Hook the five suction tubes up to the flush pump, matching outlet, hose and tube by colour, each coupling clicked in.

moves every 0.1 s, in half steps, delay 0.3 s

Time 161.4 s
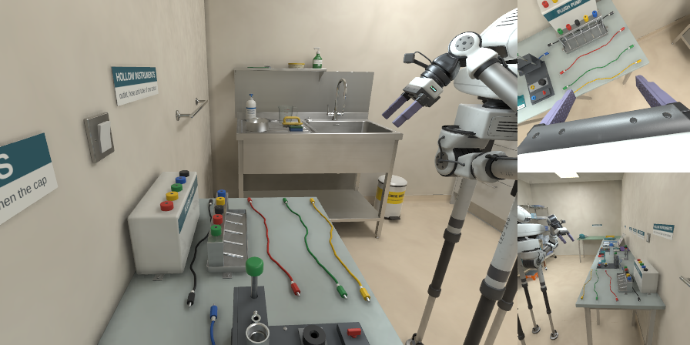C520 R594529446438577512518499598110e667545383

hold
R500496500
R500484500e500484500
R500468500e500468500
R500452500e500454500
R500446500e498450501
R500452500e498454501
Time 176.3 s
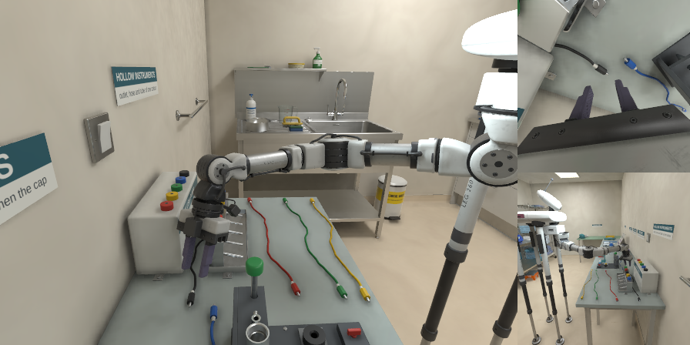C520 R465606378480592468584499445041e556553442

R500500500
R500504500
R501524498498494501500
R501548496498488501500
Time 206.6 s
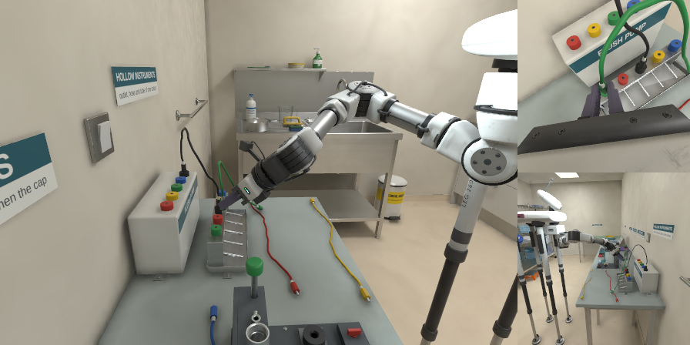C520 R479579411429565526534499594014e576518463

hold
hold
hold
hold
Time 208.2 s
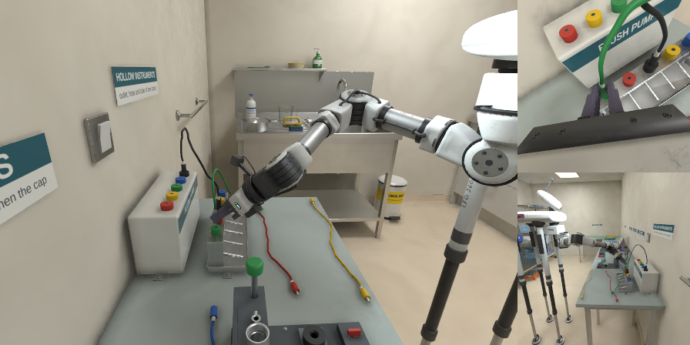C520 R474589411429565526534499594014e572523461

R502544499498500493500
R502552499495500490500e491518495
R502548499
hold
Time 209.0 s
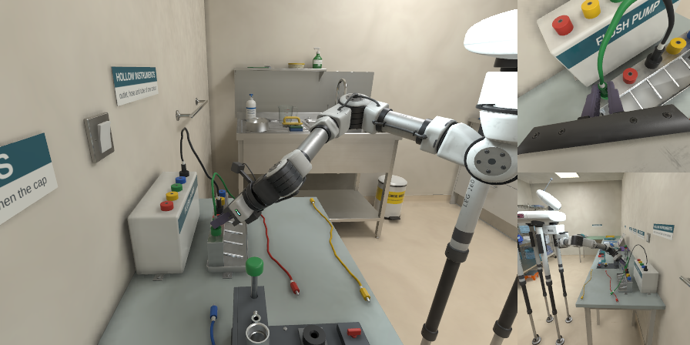C520 R474593411428565526534500594015e571526461

hold
hold
hold
hold
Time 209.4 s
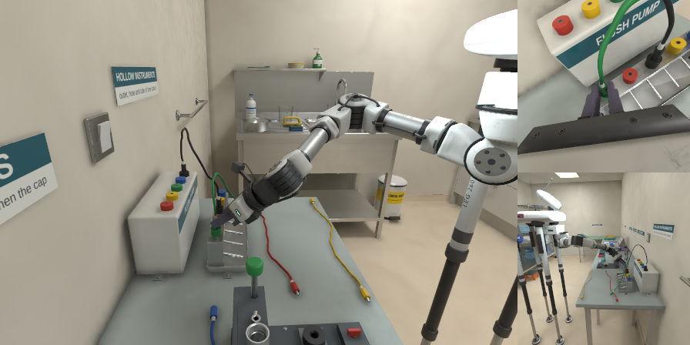C520 R474593411428564526534500594014e571526461

hold
hold
hold
hold
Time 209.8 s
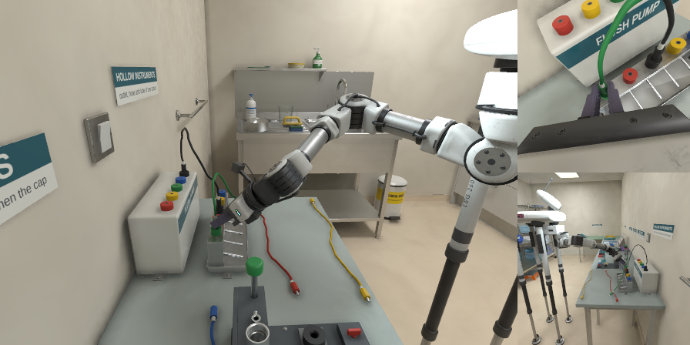C520 R474593411428564526534500594014e571526461

R501522498498500493500
R500500500501500498500
R500496500
hold
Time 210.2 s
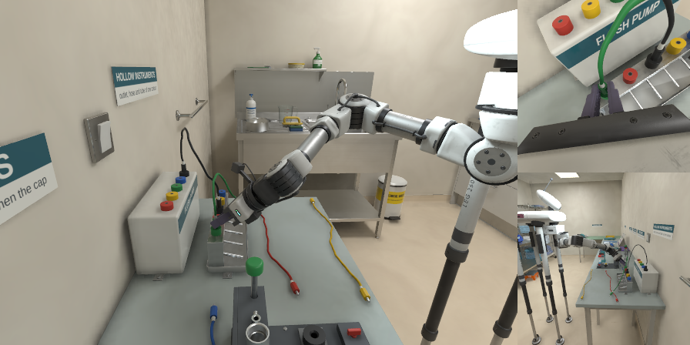C520 R474593411428564526534500594014e571526461

hold
hold
R501496498499500502512
hold
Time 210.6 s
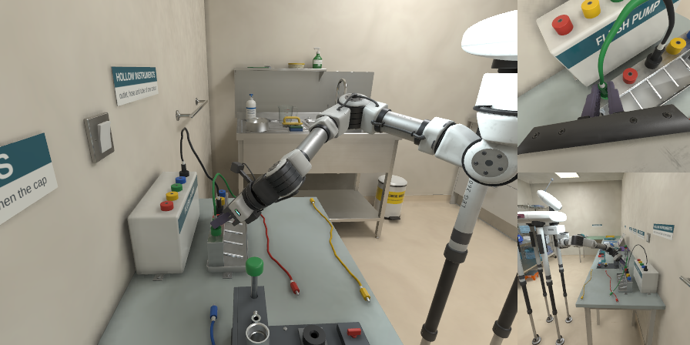C520 R474593411429565526534499594014e572526461

hold
hold
hold
R499502502
R514490496501498498500
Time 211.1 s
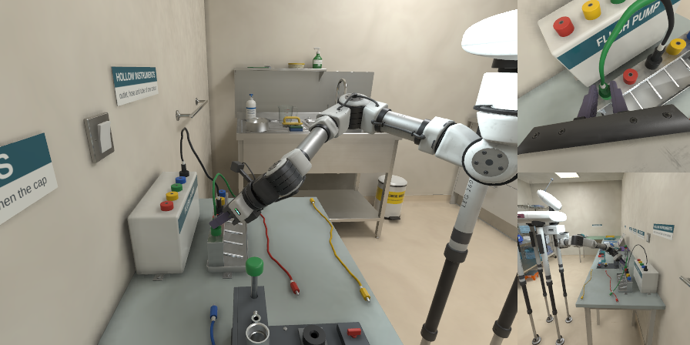C520 R474592411428565526534500594023e572525461

R540468485
R566454476497492491503e533452514
R582452468493486481500e545442517
R583460474493480473500
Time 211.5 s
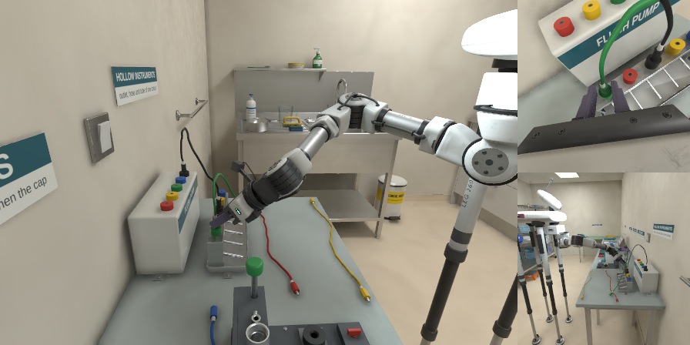C520 R475591411429565526534500594026e572525461

R571474492492476471500
R553490518492474471500e560510543
R537502544494472471500e560530545
R523514563496472472500e554526537
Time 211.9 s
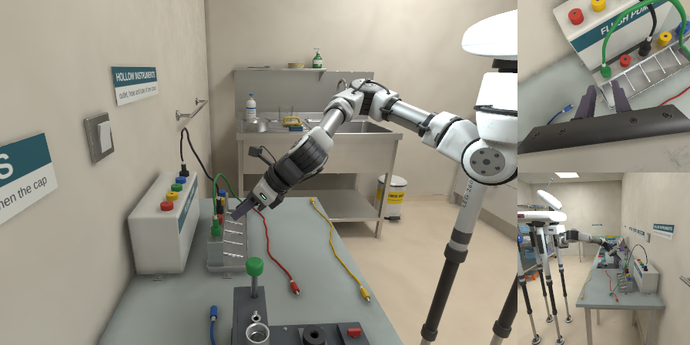C520 R490582405434573518526499597029e581514465

R513520575498470472500e548516529
R510524578500470473500e535520523
R509524582502470473500
R509524582504470474500
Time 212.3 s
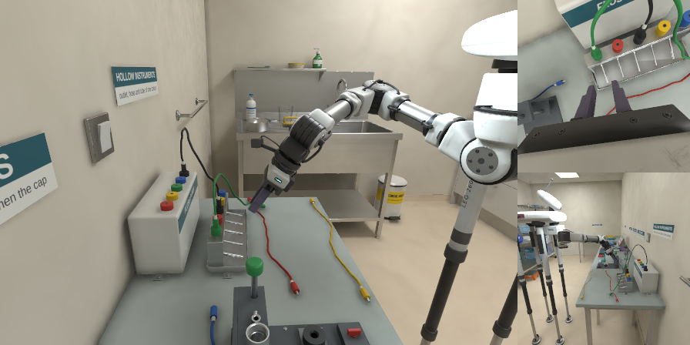C520 R498581411447585505509500600029e593517473

R510522580505468474500
R510522580505468476500
R508522578507468477500
R508522578509468478500
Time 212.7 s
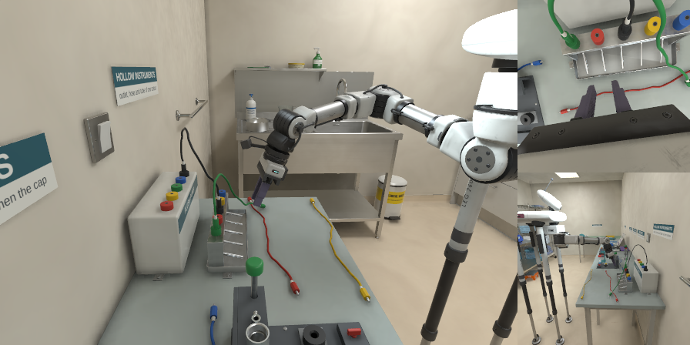C520 R500585428464593495488500599029e598521477

R508520578511468478500
R508518578511468478500
R508518578513468479500
R508520578514468481500
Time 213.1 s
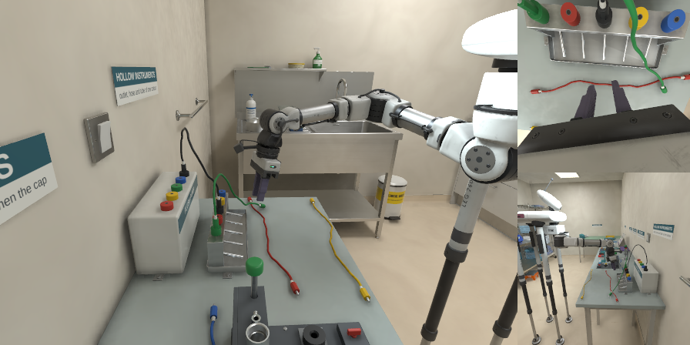C520 R502590446484598494463500593029e597524477

R506518577514468481500
R506520577514468481500
R506524573515468484500
R506532571517468486500
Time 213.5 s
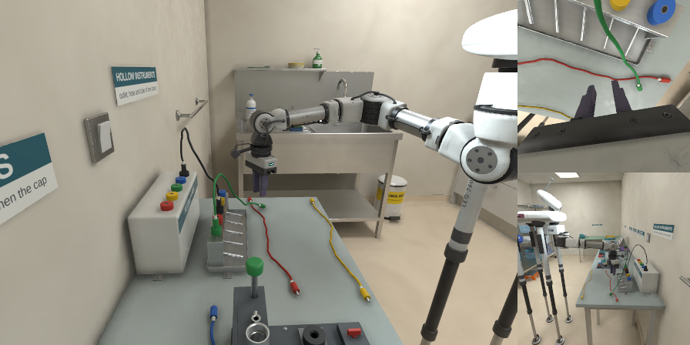C520 R503594462500600500443500582029e593526476

R505536566519468487500
R505538562519468487500
R503536555516470488500
R500528542512478493500
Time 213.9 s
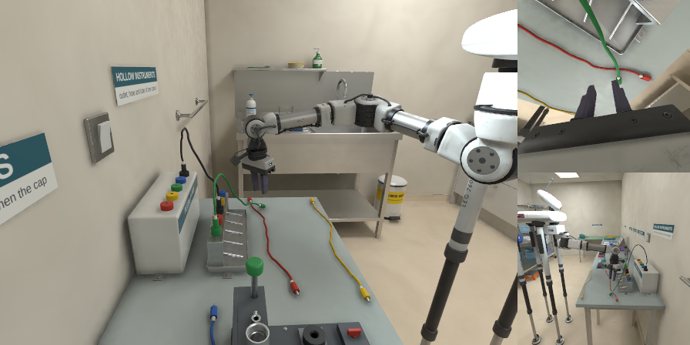C520 R505599478510599512426500567029e588527473

R500514521
R501502504502498499500
hold
R498500499500500500500
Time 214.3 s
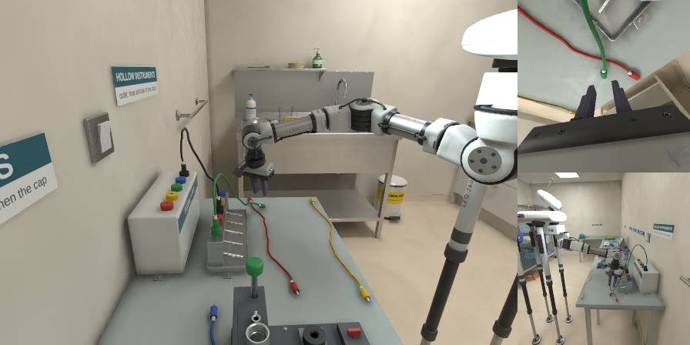C520 R505606489515596525414500550029e585530472

hold
R502510501498506501500
R505526504494516505500
R507542506492524506500
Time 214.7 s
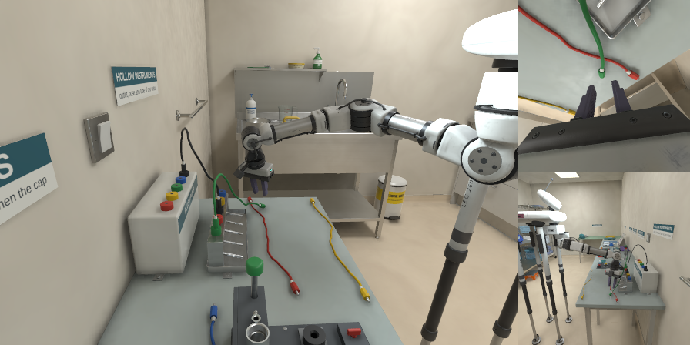C520 R505607490515595526413500549029e585530472

R506550508492526506500
R505550506494520505500
R501542502497510503500
R500526500
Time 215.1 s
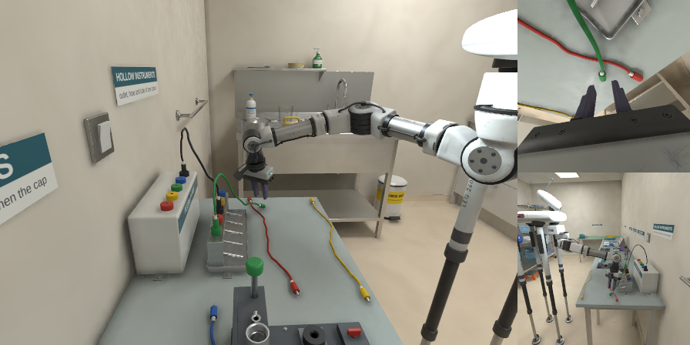C520 R506611491515597522418500557029e585533473

R500512500
hold
R500500500
R500500500500500500471
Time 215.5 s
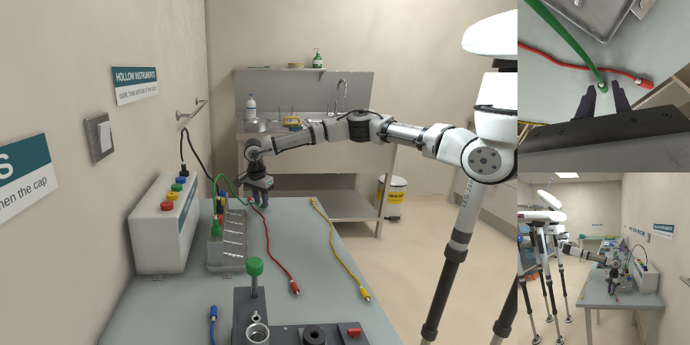C520 R506620491514597517424500565029e585539473

hold
hold
hold
hold
hold
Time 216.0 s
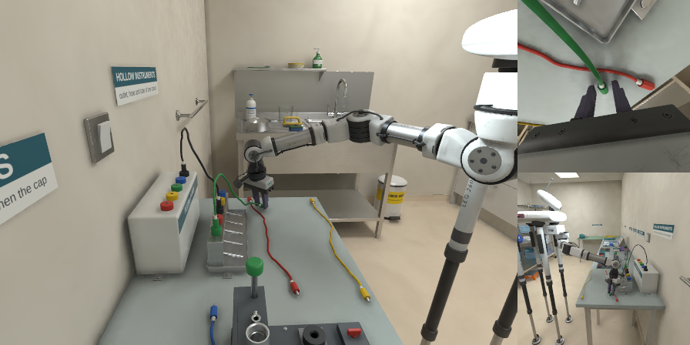C520 R506620491514597518424500565025e585539473

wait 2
R495466490491504508500
R487430480483508516500
R481402472477510520500
R475396464475510522500
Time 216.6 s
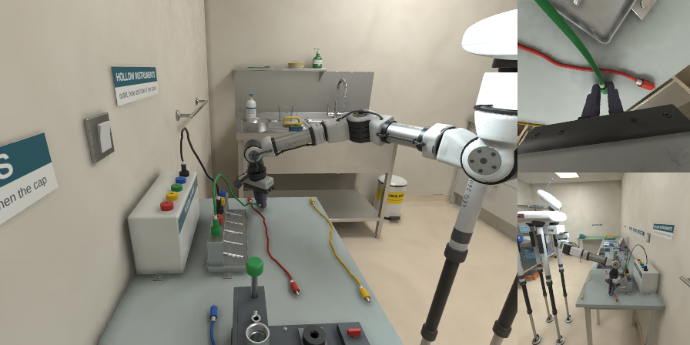C520 R506620491514597518424500565014e585539473

R469394457474512524500
R466396452476512526500
R465398448476512526500
R463398449476512526500
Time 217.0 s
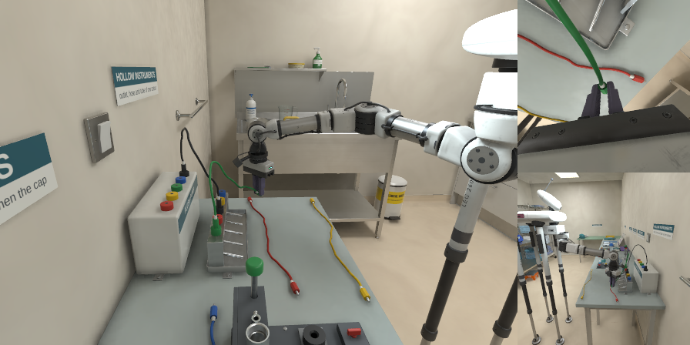C520 R503603486502600503428500569014e591532476

R461398449476512526500
R458402450477512529500
R445414446477512529500
R429428444478512531500
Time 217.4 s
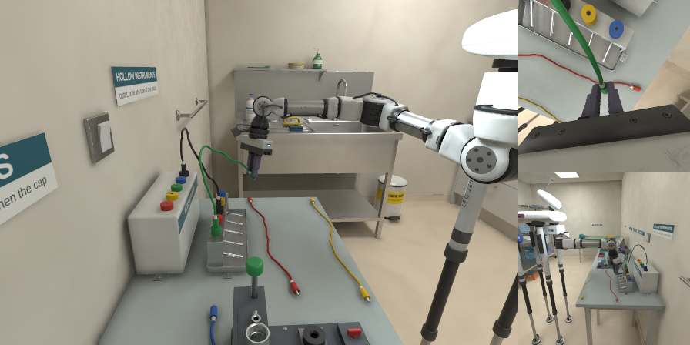C520 R495581475483598486435500576014e596527477

R411450440478512531500
R402464442478512531500
R396476444480512532500
R393484446483512530500
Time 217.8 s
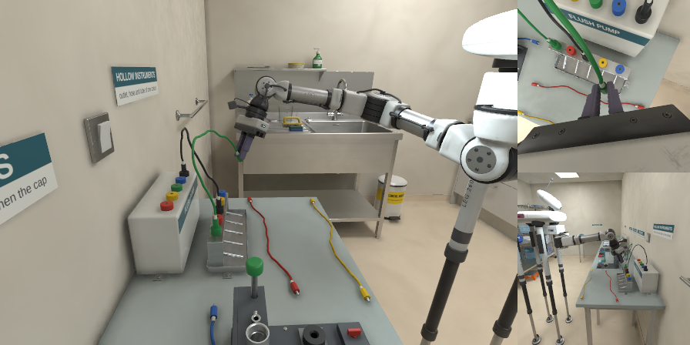C520 R484563464462589473442500581014e596525477

R399496447486510527500
R407506454489508522500
R423518463494506515500
R437528467496504507500
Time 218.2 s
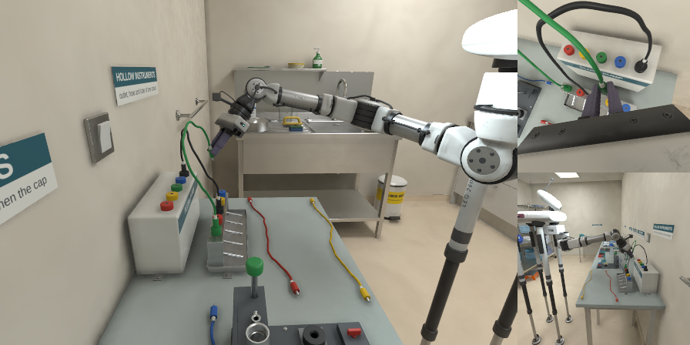C520 R463557452442574465448500586014e586531473

R448534472
R455532476
R472522488
R489508495
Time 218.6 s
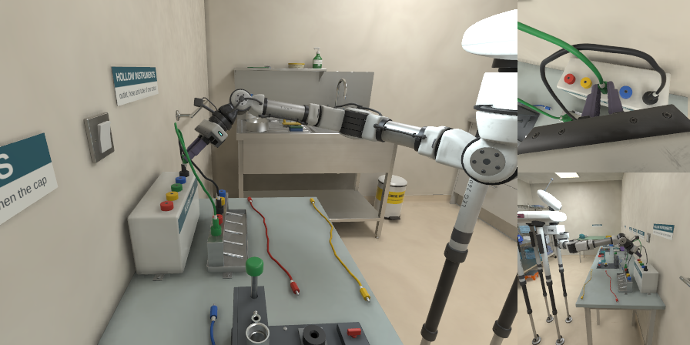C520 R447560443433565463452500588014e576536466

hold
hold
hold
hold
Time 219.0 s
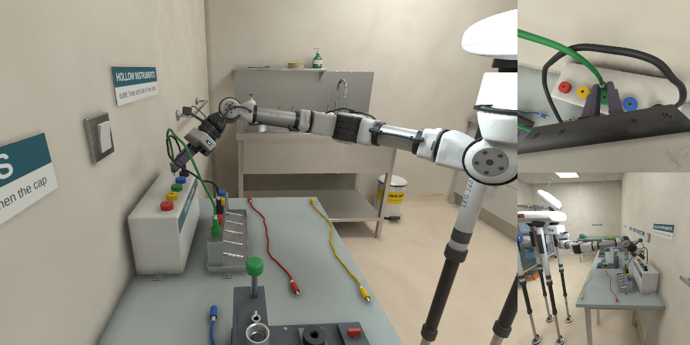C520 R441565440433565463452500588014e570538461

R505510497
R509518492
R509524492
R506524495502500501500
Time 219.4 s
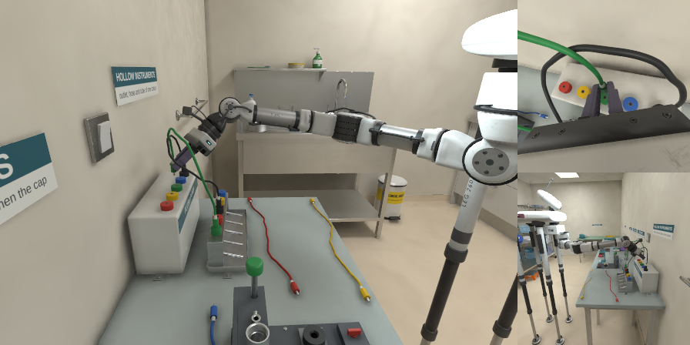C520 R441565439433565463452500588014e570538461

R502522501
R500520500
R500520500
R500522500501500498500
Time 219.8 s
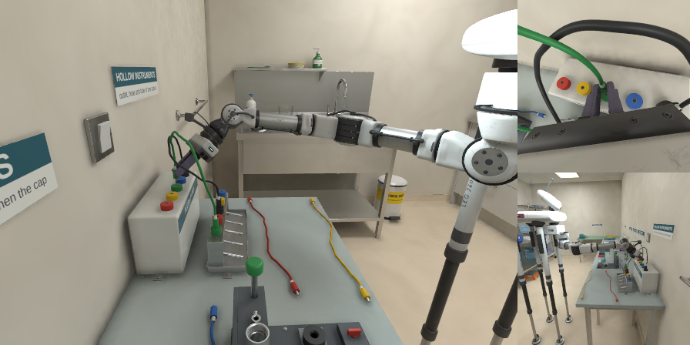C520 R442569438433565464452499588014e572540463

R500526500501500496500
R500536500502500494500
R500546500502500492500
R502558501505500489500
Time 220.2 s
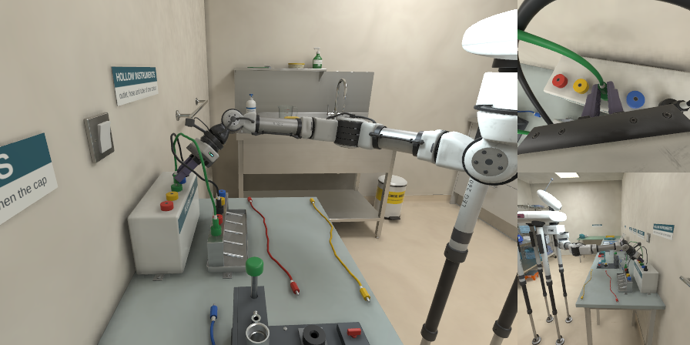C520 R442573438433565464452499588014e572542463

R502552501
R502554501
hold
hold
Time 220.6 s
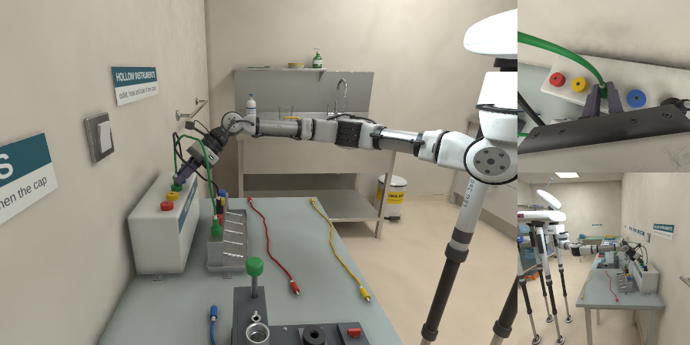C520 R442575438433565465453499588014e572543463

R500524500500498494500
R500500500498498499500
R500494500498500499500
hold
hold
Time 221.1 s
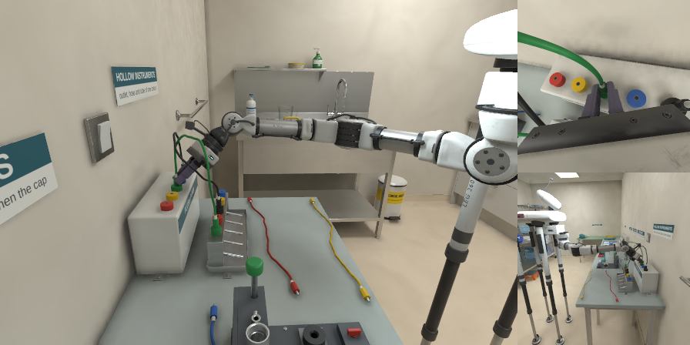C520 R442575438433565464452499588014e572543463

R500494500499500502512
hold
hold
hold
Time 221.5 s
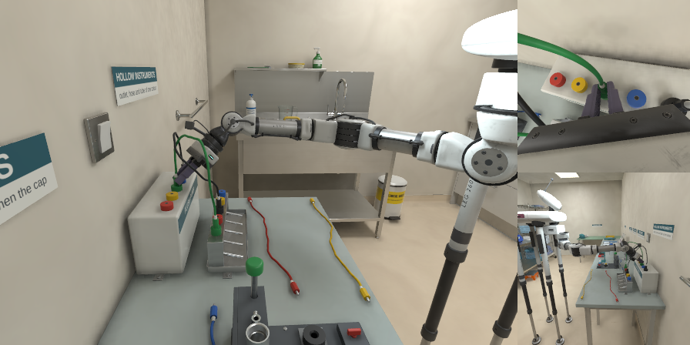C520 R442575438433565464452500588014e572543463

R505500504
R525484514501498498500
R551464525501496496500
R575456537504490493500
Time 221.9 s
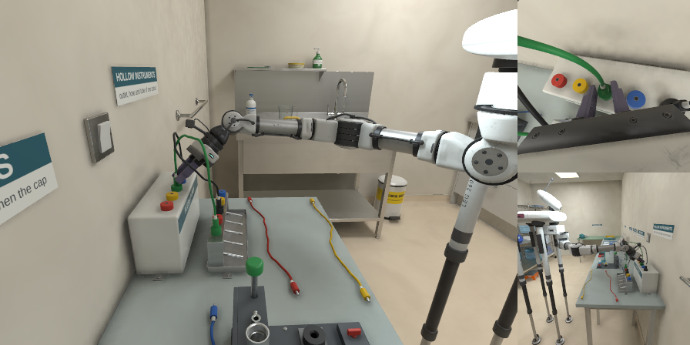C520 R442574438432564464452499588026e572543463

R589462543508482488500
R597468547509476484500
R601470546509474482500
R604472537511474483500
